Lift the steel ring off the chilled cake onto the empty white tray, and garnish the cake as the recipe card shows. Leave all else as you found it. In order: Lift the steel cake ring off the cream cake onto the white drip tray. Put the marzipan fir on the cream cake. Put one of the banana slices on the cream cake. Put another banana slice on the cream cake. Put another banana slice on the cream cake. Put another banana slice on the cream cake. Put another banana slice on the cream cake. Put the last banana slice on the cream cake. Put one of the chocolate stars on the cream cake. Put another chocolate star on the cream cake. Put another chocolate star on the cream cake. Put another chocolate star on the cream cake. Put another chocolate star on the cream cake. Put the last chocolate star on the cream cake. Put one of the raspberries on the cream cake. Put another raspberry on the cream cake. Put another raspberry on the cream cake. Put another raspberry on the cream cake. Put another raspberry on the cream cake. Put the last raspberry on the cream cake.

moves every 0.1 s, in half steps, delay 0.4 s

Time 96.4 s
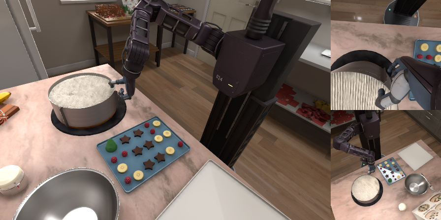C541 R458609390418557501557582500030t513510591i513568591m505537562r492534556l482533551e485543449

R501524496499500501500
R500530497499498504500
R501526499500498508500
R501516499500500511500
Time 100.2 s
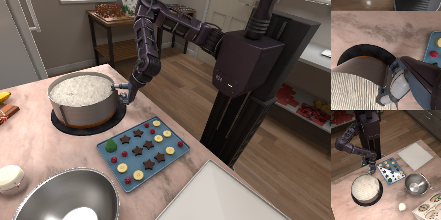C541 R457612390406533500533594500028t514514593i513572589m505538553r491535547l482535543e485544444

R507482498500498506500
R507482498
R507482498500500506500
R507480498
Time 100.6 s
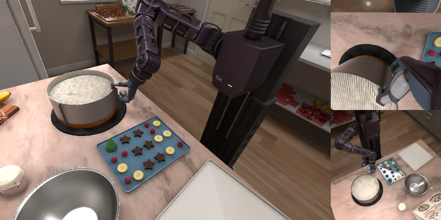C541 R457610390406535500535594500028t514514593i513572589m505538553r491535547l482535543e485542445

R507480498500500506500
R508480500
R503492500500500503500t500504498i501493499r500501500
R497500500t500503499i500496499
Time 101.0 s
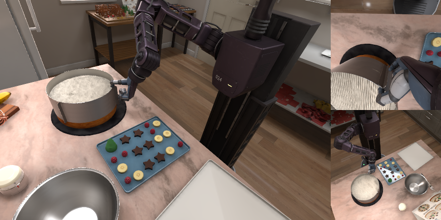C541 R457607390407536500536593500028t514515594i513572589m505538553r491535547l482535543e486541446

Rt500503500i500496500
Rt501504500i501495500
Rt501504500i501495500
R501500499t501504499i501495500
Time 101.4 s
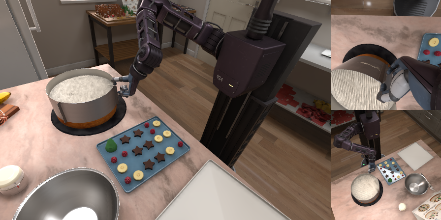C541 R458604390406534499534594500016t514521589i514560590m505538553r491535547l482535543e486540447

Rt501505499i501495500
Rt501505498i500495500
Rt501506498i500496500
Rt501506498i500496500
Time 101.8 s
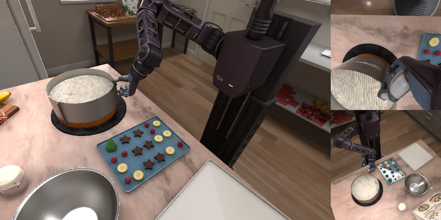C541 R458604390406534499534594500010t514524589i515557589m505538553r491536547l482535543e486540447

Rt501506498
Ri500497500
Rt500506498i500497501
R497510503501500496500t500502499i500500501m500500501r500500501l500500501
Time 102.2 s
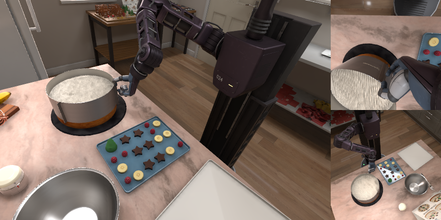C541 R458604390406534499534594500006t515526589i515552588m505538553r491536547l482535543e486540447

R493522504500500492500t498493502i498509503m500499505
R493520504501502484500t498485503i497517503m500499509r500499504l500499504
R493508502501500479500t498486502i498518503r500498507l501498506
R496496499501500476500t498487501i498512501m500500505
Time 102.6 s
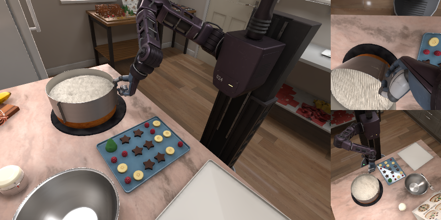C541 R458604390406534499534594500003t515528589i516550588m505538553r491536547l482535543e486540447

R493492499500500475500t499488500i500504500r500499504
R500494500500500477500t500496499l500500501
R501494499500500483500t501500500r500500501
Rt501501500
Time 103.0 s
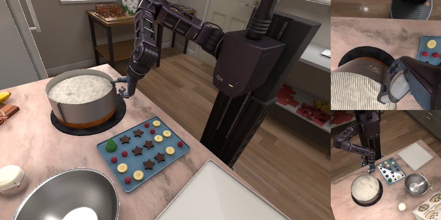C541 R458606390410544500544590500023t512516591i513567592m505537561r491534553l482533548e486541448

R501498499500500497500t501501500
R503500500
hold
hold
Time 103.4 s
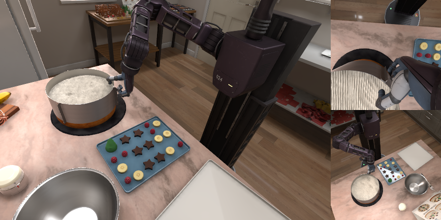C541 R457605390417556500556583500031t512510591i513569591m505537563r491534555l482533550e486542450

R506518497500500503500i500499500
R506534497500500506500
R504534496502500507500
R503522497500500508500
R504512499500500511500
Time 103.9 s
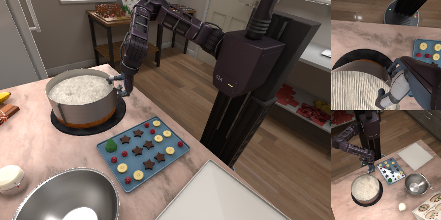C541 R457606390417556500556583500030t513510591i513569591m505537563r491534556l482533550e486542450

R504508501500500514500
R503504500500500514500
R503502500500500514500t500505500i500495500e503492491
R504500499500500511500t500506500
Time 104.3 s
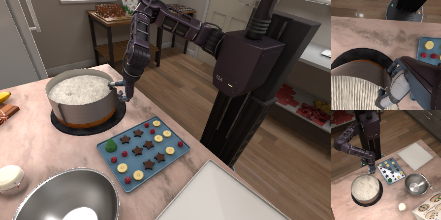C541 R457612390414552500552586500030t513510591i513568592m505537563r491534556l482533550e485545448

R504498499499500510500i501495500
R503498500500500508500t501505499i501495500
R501496499500500508500
R501496499500500508500
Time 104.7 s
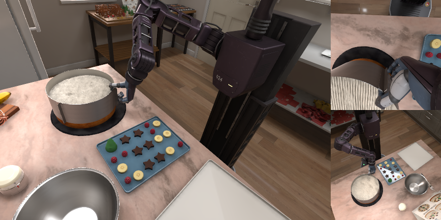C541 R457612390410543500543590500027t513512591i513566592m505537563r491534556l482533550e485544447

R501494499500500508500t499500498
R501492499502500510500i500495500
R501492499500500511500t500501498i500499500
R503490500500500511500t500505498i500496500m500500499r500500499l501500499
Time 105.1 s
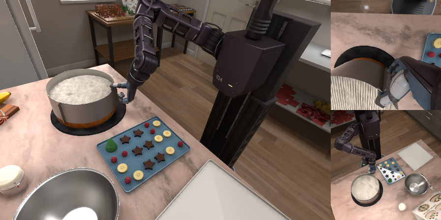C541 R457612390408539500539592500027t514512592i514567591m505537563r491534556l482533550e485544446

R503490500500500511500t500507498i501493500m500500497r500500497l501500498
R504492499500500511500
R504490499500500511500i501492501m500500497r500500497l501500498
R504490499500500511500m500500497l501500498
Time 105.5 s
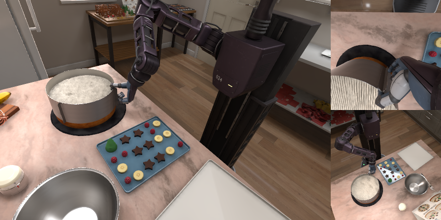C541 R457612390407536500536593500028t514512592i513568590m505537563r491534556l482533550e485544445

R504490499500500511500
Rm500500497r500500498l500500498
hold
hold
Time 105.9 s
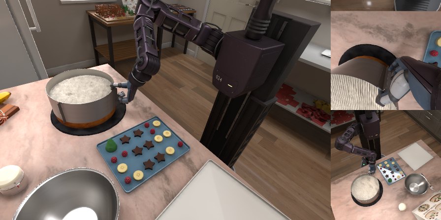C541 R457611390406533500533594500027t514514593i513570589m505537559r492533552l483533547e485543445

R504490499t500506496i501488501m500500498r500501498l500501498
R504488499m500500498
R504488499499500507500r500501498
R506486500i501487501m500501499l500501499
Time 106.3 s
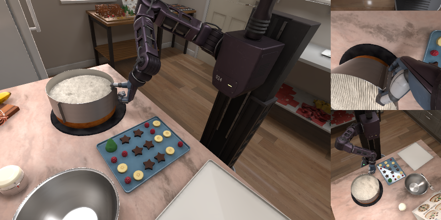C541 R457611390405532500532595500027t514515593i513571589m505537556r492533550l482533545e485543444

R506486500500500506500
R504484499
R504484499m500500499r500501499
R506482500500500506500
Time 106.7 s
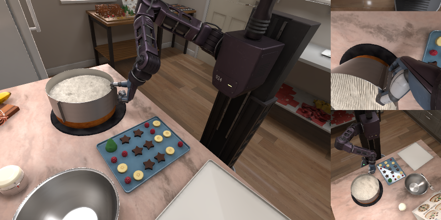C541 R457610390406533500533594500026t514515593i513571589m505537554r492534548l482534543e485543445

R506484500
R504484499500500506500
R506484500500500506500
R506484500
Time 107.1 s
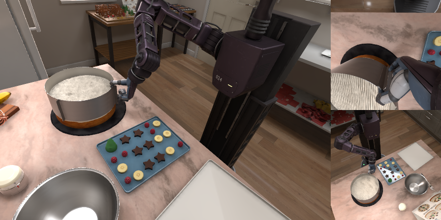C541 R457608390406534500534594500027t514515593i513571589m505538553r492535547l482535543e486542446

R504490499500500506500
hold
hold
hold
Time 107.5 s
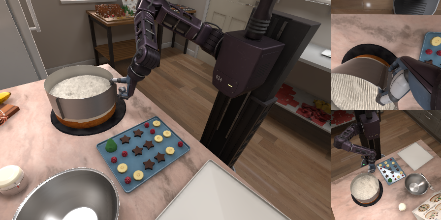C541 R457606390407536500536593500027t514515593i513571589m505538552r492535547l482535543e486541446

R504496499500500500500t500512494i502482497m500500501r500501501
R504496499500500494500t501520491i504475493l500500501
R504496501500500492500t501521490i504476493r499501500
R504498501500500492500t502519492i503482496
R506500500500500489500t501511495i500495503m500500502r500499501l500500501
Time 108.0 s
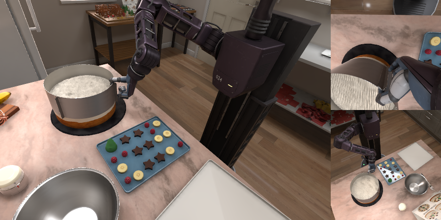C541 R457605390407536500536593500026t514515593i513571590m505538552r492535547l482535543e486540447

R506500500501500487500t499498499i497509508m500499506r501497503l501499503
R504498501500500486500t498489499i496518509m500499507r501497505l501498505
R503492500500500486500t498488499i496519508m500500504r500499506
R501484499500500489500t498490499i497516505m500500504l500499503
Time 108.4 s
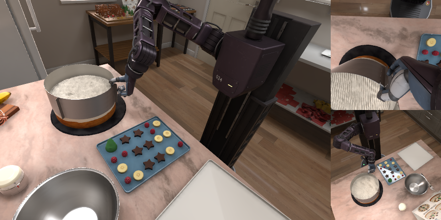C541 R457605390410543500543590500009t514522591i517550581m505538553r491536548l482535544e486541448

R503476500500500492500t500496499i499506501e506486503
R508472500i500501500l500500501e511472500
R520468500500500497500t501499501i500501501r500500501e516464498
R545466499501500496500t501498502i500501502e517464500
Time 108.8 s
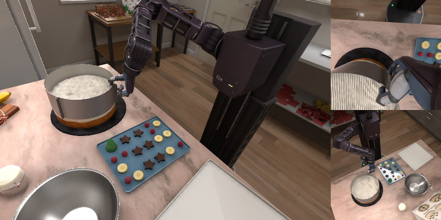C541 R457605390415552500552585500025t512513591i513565590m505537560r492533553l482533548e486541449

R564466498501500493500e520462500
R551476499500500494500e516472501
hold
hold
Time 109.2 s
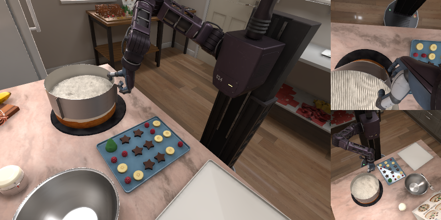C541 R459600390417556500556583500032t512509591i513571592m505536562r492534555l482533550e488537449

hold
hold
hold
R504498499
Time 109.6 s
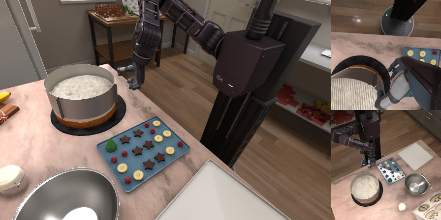C541 R468596390419558500558581500034t513507593i512572594m505536562r492534556l482533550e491531450

R504498496
hold
hold
hold
hold
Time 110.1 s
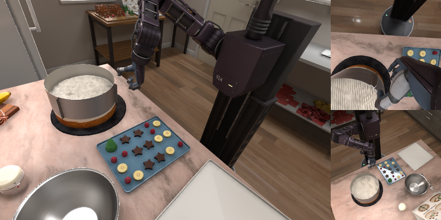C541 R467596390419559500559581500034t513507593i512572594m505536562r492534556l482533550e491531450

Rt500498503i500502504m500500504
Rt502494508i501508509m499501517r500498510l501499503
Rt501488510i503513510m498524537r499507531l501501522
Rt500486507i504511506m498546536r497533545l497520539
Rt500489502i504505502m499544522r498555534l493549533
Rt499495500i503503500m500531505r499542515l493550514
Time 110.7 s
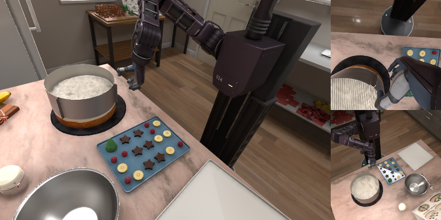C541 R467596390419559500559581500035t513507594i512573595m505536563r492534556l482533550e491531449

Rt499498500m500515500r500522500l498532497
Rt499499500r500511498l500513494
Rl500506497
Rt500502501i500499501m500499500r500502499l500502499
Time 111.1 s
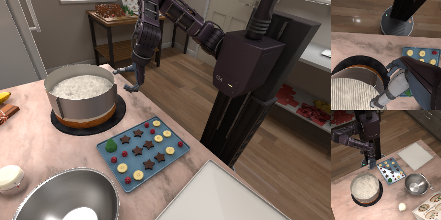C541 R467596390419559500559581500077t514492603i516587605m503575605r490563603l479553591e491531449

R500496500494514503500t500516501i500485501m500488500r500489499l500489504
R497490503486534509500i500489501l500491504
R496484504478550512500t500510500i500489500m500488500r500489500l500492503
R497482506475556512500t500505500i500491499m500488500r500488500l500487501
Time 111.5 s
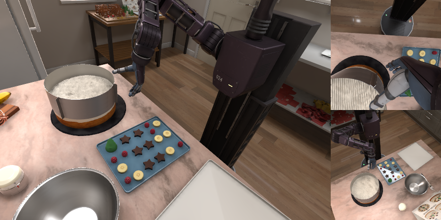C541 R467596390419559500559581500081t513490603i518589604m503590605r489589603l477585587e491531449

R496482504473556513500t500508499i500489500m500488500r500488500l501486501e509484506
R494484506472554512500t500502498i500489500m500488500r500488500l500495500e510484507
R494484506469554512500t500507499i500495500m500495500r500495500l500497500
R494484506468552510500t500509500i500495500m500495500r500495500l500498500
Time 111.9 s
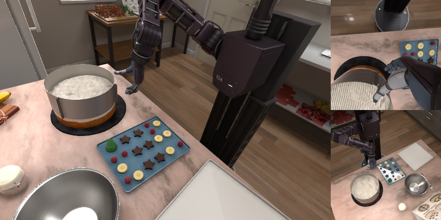C541 R467594391418555511553583482060t513504606i518576606m503578605r489577602l476577591e491530450

R494486506466552509500t500505500i500496500
R493486507465550508500t501517497i500488498m500493499r500498500
R493486507463550509500t500506499i500496500m500498500
R493488507462550508500t500499500i500503500m500501500
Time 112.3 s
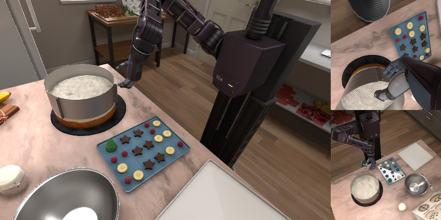C541 R465591392422553532533579449041t513510605i518563605m503564605r490564602l477565592e493528451

R493490507460550506500e503500525
R492492509458548503500m500501500e503502531
R493492510458546503500
R493494510456544502500
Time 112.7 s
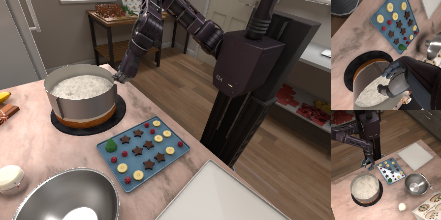C541 R464588394432558544506565424020t513524603i518555605m503558605r490561602l477563592e493528455

R493496510456544502500
R493498510455542501500
R495498511452542498500
R495498511450540496500
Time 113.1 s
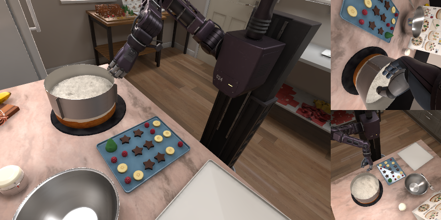C541 R462587396446570546477541412030t513518604i518561605m503561605r490561602l477563592e494528461

R493500513452538495500
R493502513452538495500
R493502513450538494500e506532545
R495504514449536492500
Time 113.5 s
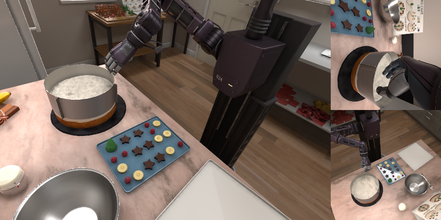C541 R461587398458583536451513414030t513518604i518561605m503561605r490561602l477563592e493533469

R495504514449534492500
R495506514448532491500
R496504510460524492500
hold
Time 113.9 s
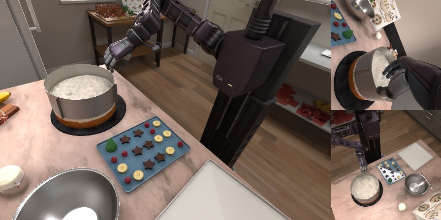C541 R459588400469594515429488430030t513518604i518561605m503561605r490561602l477563592e494539477

R501500499496504499500
hold
hold
hold
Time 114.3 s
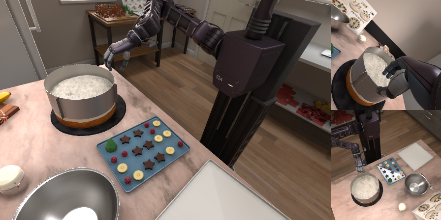C541 R458589402476596489416473453030t513518604i518561605m503561605r490561602l477563592e495548486

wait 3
R497520497499500501500
R493540496499500504500
R491552494499500504500
R493552493497500506500
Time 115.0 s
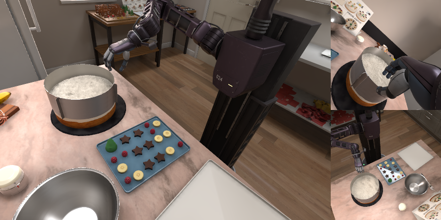C541 R458589402476596487415473456030t513518604i518561605m503561605r490561602l477563592e495548486

R496550496496500507500
R497546497496500507500
R497536497496500510500
R497526497496500510500
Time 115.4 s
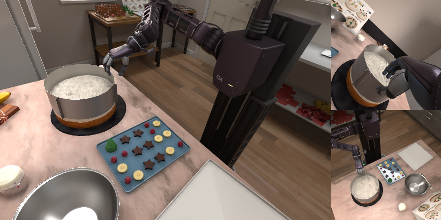C541 R457595402474596487415471456030t513518604i518561605m503561605r490561602l477563592e494551486

R500514497
hold
R503498500499500501500
R503498500t500505500i500496500m500495500r500495500l500495500
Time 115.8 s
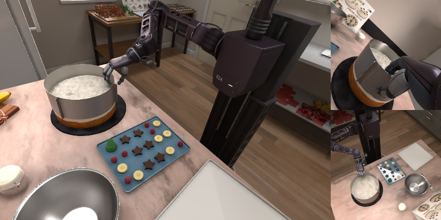C541 R455604401470594484417466457030t513518604i518561605m503561605r490561602l477563592e492556485

hold
Ri500496500m500495500r500495500l500495500
Rt500504500i500496500m500495500r500495500l500495500
Rt500504500i500496500m500495500r500495500l500495500
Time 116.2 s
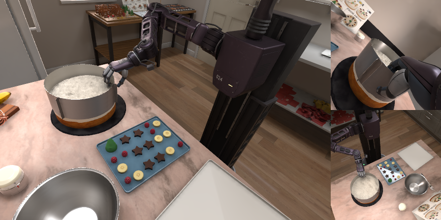C541 R455606401467593483418463457030t513518604i518561605m503561605r490561602l477563592e492558485

Ri500496500m500495500r500495500l500495500
Rt500504500i500496500m500495500r500495500l500494500
Rt500504500i500496500m500495500r500495500l500494500
Rt500504500i500495500m500495500r500495500l500494500
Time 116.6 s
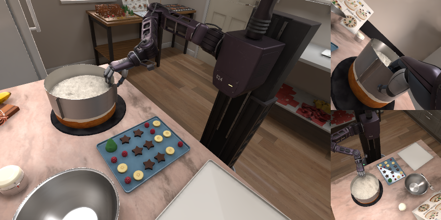C541 R455606401467593482418462457019t513523604i518556605m503554605r490555602l477557592e492558485

Rt500504500i500495500m500495500r500495500
Rt500499500i500495500m500495500r500495500l501500500
Ri500495500
Rt500503499i500497500m500499499r500495500l501498499
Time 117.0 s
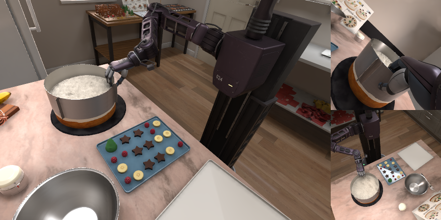C541 R455606401467593482418462457010t513527604i518551605m503549605r490549602l476550592e492558485

Rt501518494i499494497m500497498
Rt503531486i499487493m501493496r501495498
Rt505538478i499483490m501491495r502493496l500498499
Ri498484491r502492496l501497499
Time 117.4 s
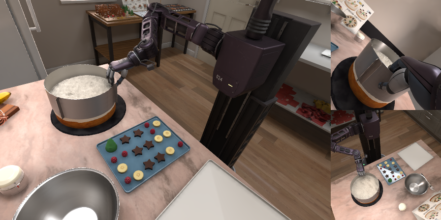C541 R455606401467593482418463457004t513527605i518545606m503542606r489543602l477548592e492558485

Rt505535479m500491495
R500498497
hold
hold
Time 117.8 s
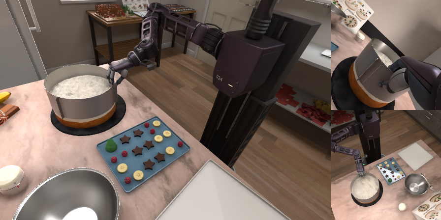C541 R455606401467593483418463457000t513532604i518542604m504540604r489542603l477548592e492558485

R500496497
R500492497
R500490497
R501488499500502503500
R501486499
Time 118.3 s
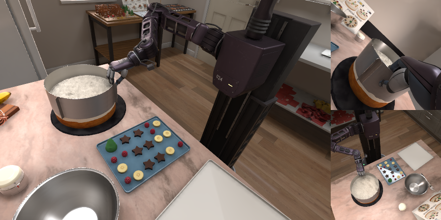C541 R455606401467593482418463457000t514532604i518542604m505540604r489541603l477548592e492558485

R501484499
R501482499
R504480499499502501500
R504476499499502501500
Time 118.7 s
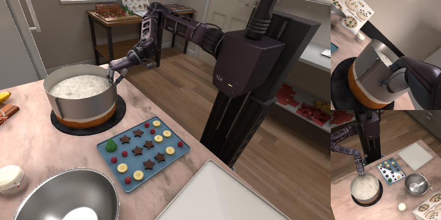C541 R455605401467593483418463456000t514532604i518542604m505540604r489541603l477548592e492557485

R506472500499502501500
R507468501500502503500
R507466501500502503500
R507464501i498485492m499491494l502496499
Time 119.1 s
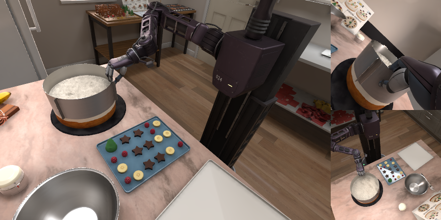C541 R454603401468593483418464456000t514532604i518542604m505540604r489541603l477549592e493556485

R507462501
R506458500
R504458501m500493495l500497499
R501460501
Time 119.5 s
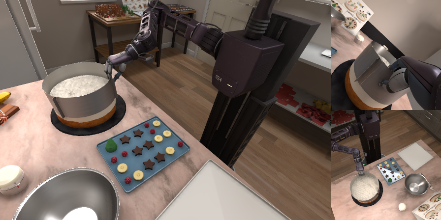C541 R454599401470594483417466456000t514531604i518542604m505540604r490541603l477549592e493555486

R501460501
R503472500t503535479i499483491m499490494l499500500
R504486499500500503500
hold
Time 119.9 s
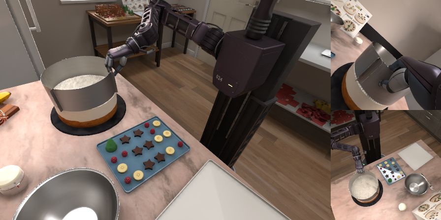C541 R455592401469594483417465456000t514532604i518542604m504540604r490540603l478547591e494553486

Rm500493495r501496498
hold
R515498490499496504500
R539500474500490506500t502534479m499490494r500497498
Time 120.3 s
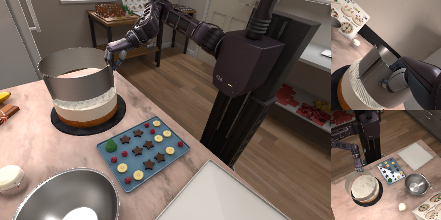C541 R455587401469594483417465457000t515533604i517543604m504539604r490538602l477546591e495551487

R563502458499484507500e493484476
R578502448499482507500e488478469
R588502441499480507500t502534479i500482490m501494496
R592502436500478508500
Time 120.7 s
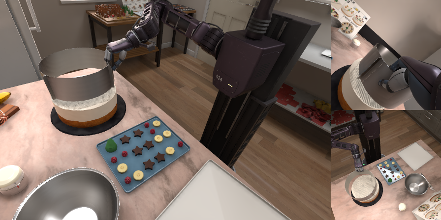C541 R455587401469594483417465456000t515533604i517543604m506540604r490538602l477546591e495551486

R592502434499476507500
R592502434499476504500e481474428
R591500432499476504500e485472415
R588496429500476503500e489468411
